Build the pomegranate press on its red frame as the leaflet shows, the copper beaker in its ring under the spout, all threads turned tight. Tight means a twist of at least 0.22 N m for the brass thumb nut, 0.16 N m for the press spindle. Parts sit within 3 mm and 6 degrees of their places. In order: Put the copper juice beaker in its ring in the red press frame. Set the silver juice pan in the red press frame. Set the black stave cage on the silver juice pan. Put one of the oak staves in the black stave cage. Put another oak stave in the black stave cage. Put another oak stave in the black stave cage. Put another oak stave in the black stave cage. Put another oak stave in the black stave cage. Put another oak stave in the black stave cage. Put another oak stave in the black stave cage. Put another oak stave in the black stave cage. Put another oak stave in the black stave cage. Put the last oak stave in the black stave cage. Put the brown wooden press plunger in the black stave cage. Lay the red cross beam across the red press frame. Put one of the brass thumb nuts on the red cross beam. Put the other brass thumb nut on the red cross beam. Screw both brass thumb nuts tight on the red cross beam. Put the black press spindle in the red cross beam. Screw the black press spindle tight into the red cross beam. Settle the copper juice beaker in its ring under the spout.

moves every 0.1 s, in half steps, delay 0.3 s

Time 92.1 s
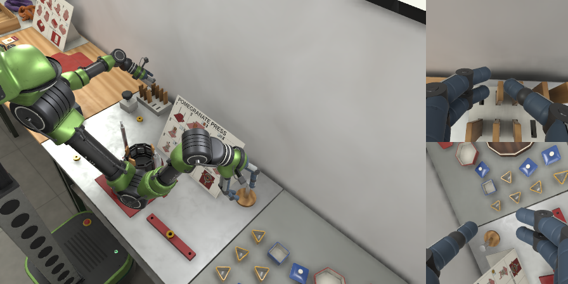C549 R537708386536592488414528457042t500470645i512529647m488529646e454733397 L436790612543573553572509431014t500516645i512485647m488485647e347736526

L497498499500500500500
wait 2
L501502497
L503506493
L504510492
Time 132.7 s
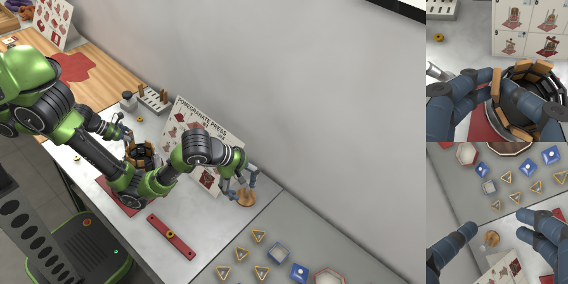C549 R537708386536592488414528457042t500470645i512529647m488529646e454733398 L430766486541573554574508433002t500509645i512489647m488490646e314752485

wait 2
L497518499
L497538499
L496556501
L496560501
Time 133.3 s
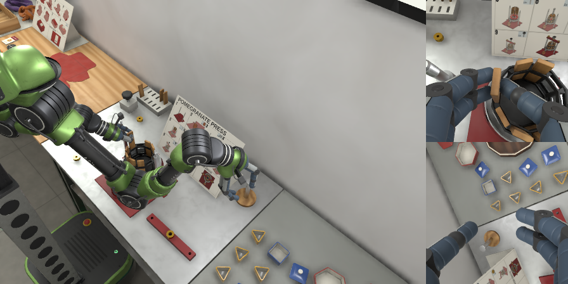C549 R537708386536592488414528457042t500470645i512529647m488529646e454733398 L430766486541573554574508433002t500509645i512489647m488490646e314752485

L496558501
L497552499
L497540499
L497532499t500490496i500509497m500509496
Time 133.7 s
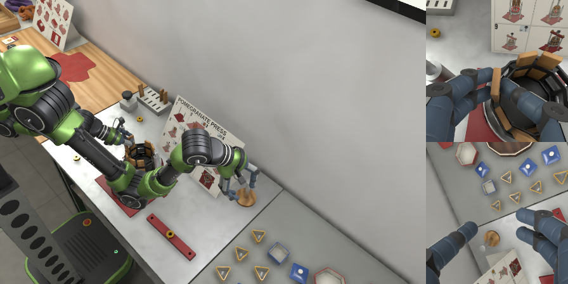C549 R537708386536592488414528457042t500470645i512529647m488529646e454733398 L430774486541573555574508433002t500509645i512489647m488490646e312752485

Lt500497499i500503499m500503499
L497508499t500501500i500499500m500499500
Lt500502500i500498500m500498500
L497496499t500503500i500497500m500497500
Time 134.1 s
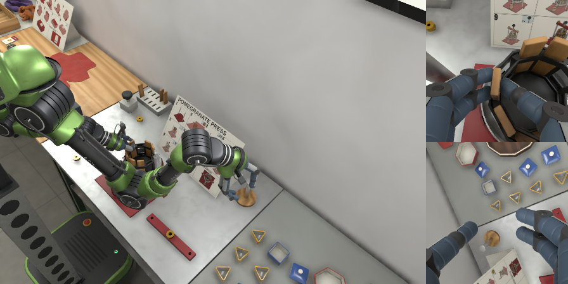C549 R537708386536592488414528457042t500470645i512529647m488529646e454733398 L430782486541573555574508433003t500509645i512489647m488490646e310752485

L497476499
L500452500500498500500m500498500
L521426502502496503500t500502500
L546416510506494508500t500503500i500499499m500498500
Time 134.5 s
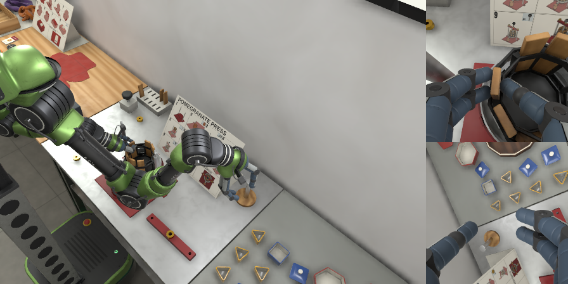C549 R537708386537592488414528457042t500470645i512529647m488529646e454733398 L430783486541573554574508433008t500512645i512487647m488487646e310752485

L570428542508492512500
L582452580506492513500i500499500
L573476617504494509500
L556490638502498506500
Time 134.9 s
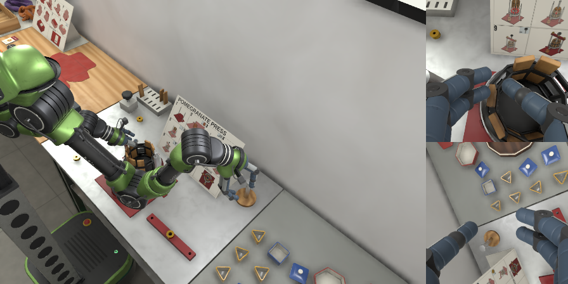C549 R537708386537592488414528457042t500470645i512529647m488529646e454733398 L434771487538573557575511435012t500515645i512486647m488485646e316752484

L535500650
L522506655498500501500
L514510655
L510514656
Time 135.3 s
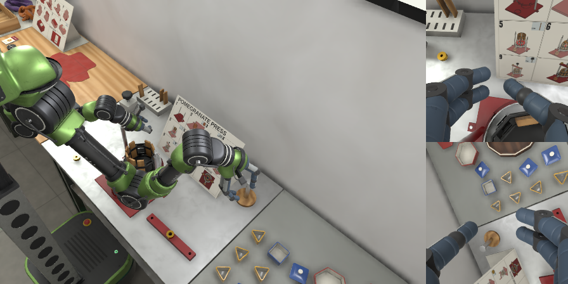C549 R538709386536592488414528457042t500470645i512529647m488529646e454733398 L446767506532574559576517437014t500516645i512485647m488485646e331751484

L509516654499500498500
L504518655499502496500
L502520654
L498522656499502496500
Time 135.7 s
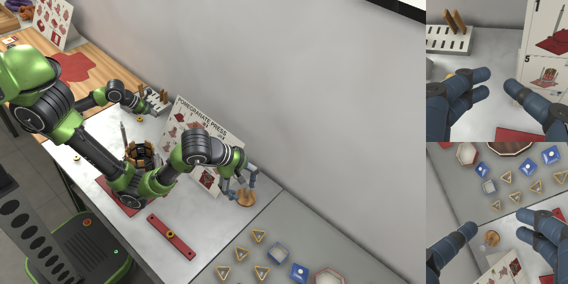C549 R537708386537592488414528457042t500470645i512529647m488529646e454733398 L449770532532575558576517437014t500516645i512485647m488485646e337750489

L497524655499502496500
L496524653498502494500
L496528649497502495500
L495532644497502495500
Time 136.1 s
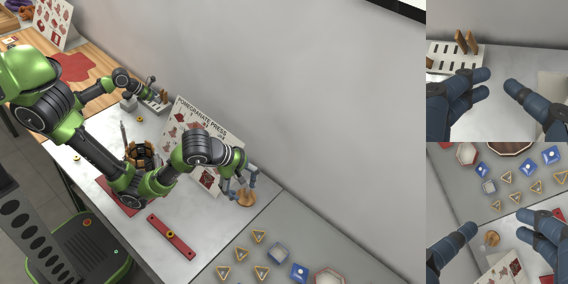C549 R537708386537592488414528457042t500470645i512529647m488529646e454733398 L450773558534575557576515436014t500516645i512485647m488485646e341748497

L494536633497504495500
L494540618498504494500
L494546597498504494500
L493550575498504494500
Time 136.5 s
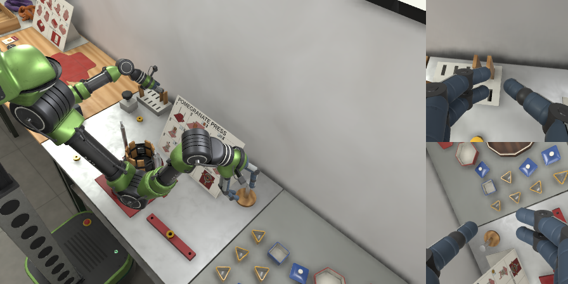C549 R537708386537592488414528457042t500470645i512529647m488529646e454733398 L450778583537575556575511435014t500516645i512485647m488485646e347743509

L492554549
L494552526498502497500
L495538511
hold
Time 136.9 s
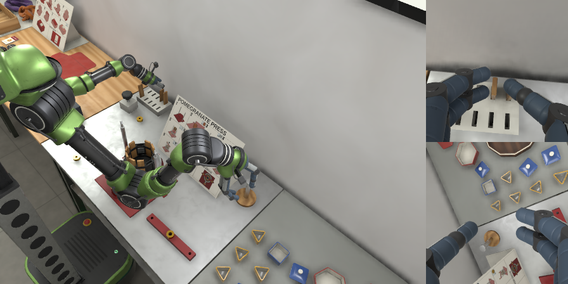C549 R537708386537592488414528457042t500470645i512529647m488529646e454733397 L449786599540574554574508433014t500516645i512485647m488485646e351738519

hold
hold
hold
L499502496
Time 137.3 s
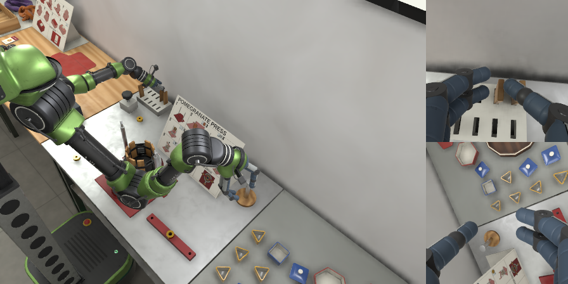C549 R537708386536592488414528457042t500470645i512529647m488529646e454733397 L449793601541574553573507432014t500516645i512485647m488485646e353735523

L502506492
L503508491500498500500
L502510492
L499518496
L496526498
L492530503
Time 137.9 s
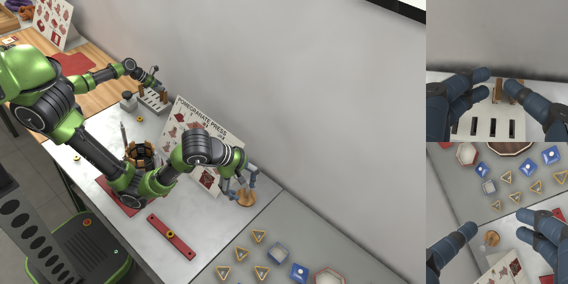C549 R537708386536592488414528457042t500470645i512529647m488529646e454733397 L449793600541574553574507433014t500516645i512485647m488485646e353735522

L490532507
L488526508
L491522504t500498501i500505500m500504500
Lt500498501m500505500
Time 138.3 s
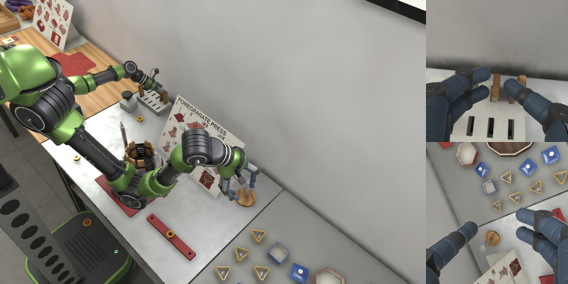C549 R537708386536592488414528457042t500470645i512529647m488529646e454733397 L450797600541574553574507433014t500516645i512485647m488485646e353735523

L497508499t500498501i500506500
Lt500497501i500506500m500505500
Lt500502500i500501499m500505500
Lt500501500i500502499m500501500
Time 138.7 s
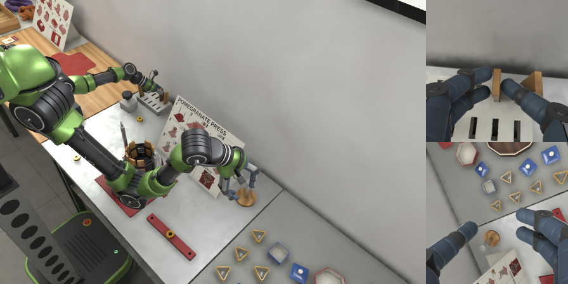C549 R537708386537592488414528457042t500470645i512529647m488529646e454733398 L448801601541574553574507433008t500512645i512487647m488487647e354734524

Lt500494497i500506497m500504498
Lt500488495i500511496m500508496
L499496498t500484492i500514494m500512494
L497472499t500485493
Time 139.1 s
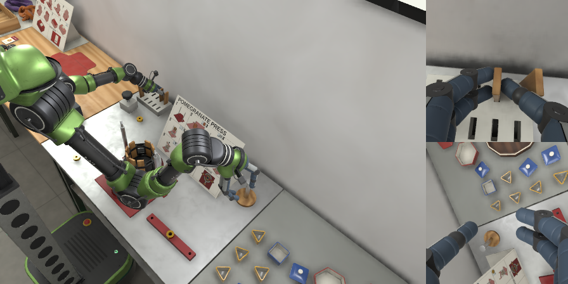C549 R537708386536592488414528457042t500470645i512529647m488529646e454733397 L448801601541574553574507433005t500512645i512489647m488490647e354734524

L497442499
L497404499
L497376499
L497356495
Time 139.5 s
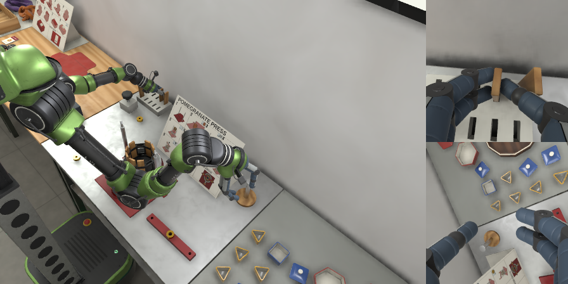C549 R537708386536592488414528457042t500470645i512529647m488529646e454733397 L448801601541574553574507433002t500510644i512490647m488490646e354734524

L498348482
L499364445
L501388402503498501500
L500418366
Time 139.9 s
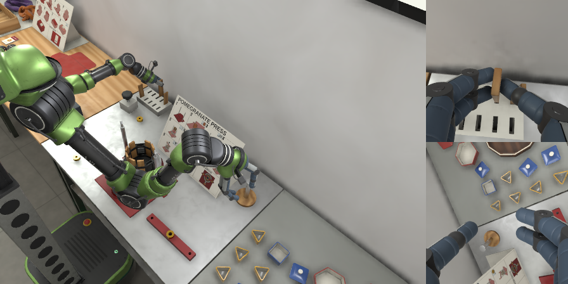C549 R537708386537592488414528457042t500470645i512529647m488529646e454733397 L448783601541574553574507433002t500510644i512490647m488490646e351737521

L501436349502500503500
L500450342
L504458340
L503464338
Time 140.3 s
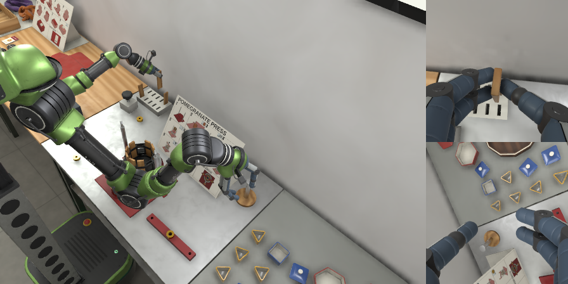C549 R537708386536592488414528457042t500470645i512529647m488529646e454733397 L449763588540574554574508434002t500510644i512490647m488490646e349740514

L503468338
L500470337500502500500
L500472337
L499474336
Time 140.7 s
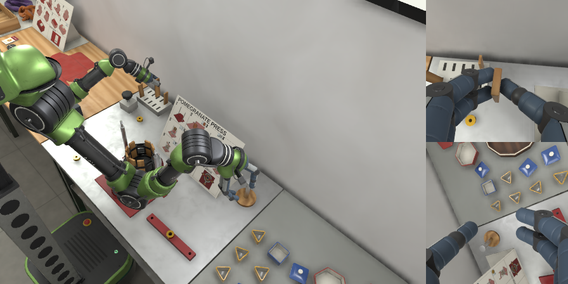C549 R537708385536592488414528457042t500470645i512529647m488529646e454733398 L450755561539574554574509433002t500510644i512490647m488490646e346745503

L499474336
L497476337499502498500
L497478337499504498500
L496482335
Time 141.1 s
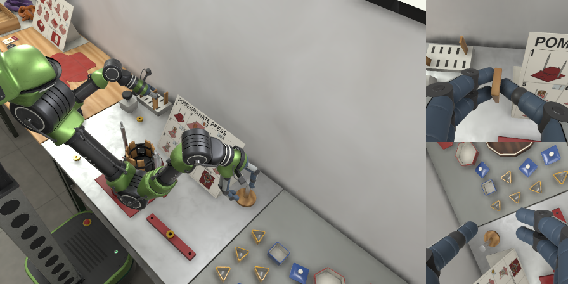C549 R537708386536592488414528457042t500470645i512529647m488529646e454733398 L451751534540574554574510433002t500510644i512490647m488490646e342748493

L496484335
L496488335
L497494340499502498500
L494506351
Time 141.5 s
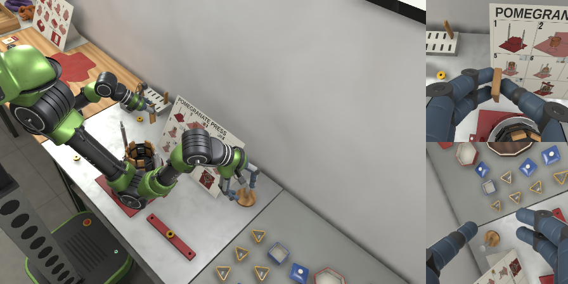C549 R537708386536592488414528457042t500470645i512529647m488529646e454733398 L451747507541574553573509432002t500510644i512490647m488490646e341749486

L494520368
L495542401
L496560435
L496568466
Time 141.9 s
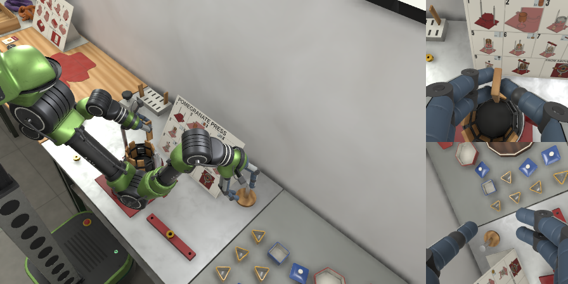C549 R537708385536592488414528457042t500470645i512529647m488529646e454733398 L451746480542574553572509431002t500510644i512490647m488490646e342748478

L497564485
L498544497
Lt500487494m500512494
hold
